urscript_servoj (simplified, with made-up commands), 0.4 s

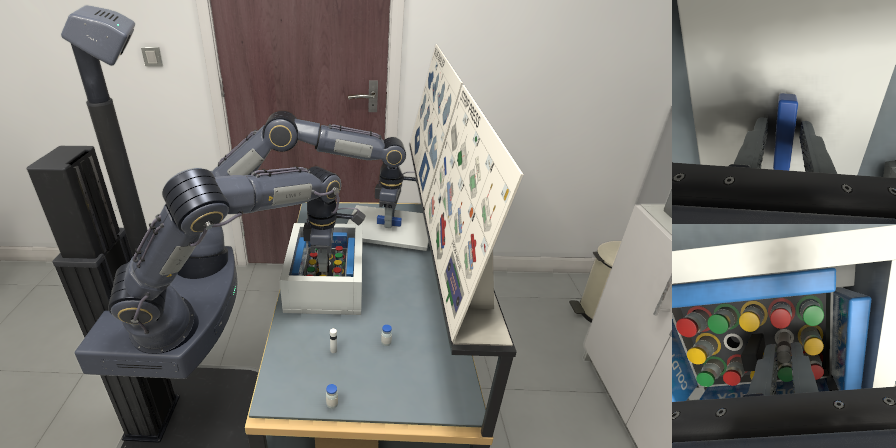R joints -10 36 29 88 -34 75 49, 453 -32 88, -1 1 -100, 0 -100 -1, 13. L joints -9 51 -22 52 -3 78 -16, 627 256 46, 0 0 -100, -21 -98 0, 33. Torso joints 432. Base. Camera 559 -954 774, -7 85 -52, 100 7 -2
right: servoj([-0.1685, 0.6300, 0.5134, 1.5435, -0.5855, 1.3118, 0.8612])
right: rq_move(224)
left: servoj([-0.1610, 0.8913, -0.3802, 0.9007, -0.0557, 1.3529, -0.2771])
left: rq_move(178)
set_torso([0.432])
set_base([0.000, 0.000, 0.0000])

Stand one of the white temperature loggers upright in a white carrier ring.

right: servoj([-0.1676, 0.6309, 0.5153, 1.5416, -0.5859, 1.3146, 0.8526])
right: rq_move(201)
set_base([0.000, 0.000, 0.0004])
